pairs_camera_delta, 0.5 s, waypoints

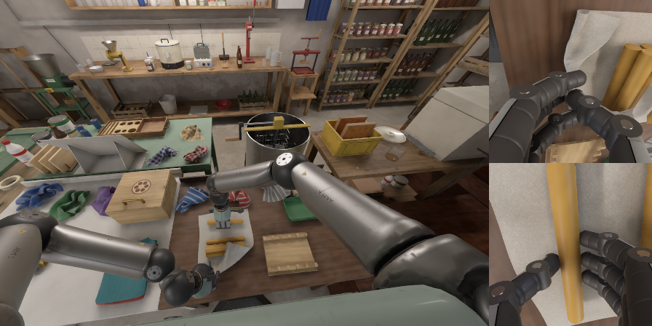R -99 290 812, 0 70 71, 3 71 -70, 18, tips 0 -19 144, 23 17 147, 0 17 146, -23 17 146. L -126 431 623, 18 47 86, -16 -85 50, 0, tips 0 5 145, 23 5 144, 0 -10 150, -23 5 144. Base. Camera 817, 0 -69 -73

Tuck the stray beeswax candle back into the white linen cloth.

R: position x=+2 y=-14 z=-31 rotation rx=-5.4 ry=-0.4 rz=-1.3 grip=-14 thumb thumb_x=+0 thumb_y=+10 thumb_z=-4 index index_x=+0 index_y=-7 index_z=-2 middle middle_x=+0 middle_y=-6 middle_z=-2 ring ring_x=+0 ring_y=-6 ring_z=-2 | L: position x=+0 y=+0 z=+0 thumb thumb_x=+0 thumb_y=-12 thumb_z=-6 index index_x=+0 index_y=+0 index_z=+0 middle middle_x=+0 middle_y=+16 middle_z=-7 ring ring_x=+0 ring_y=+0 ring_z=+0 | base forward=+0 left=+0 turn_left=+0.0
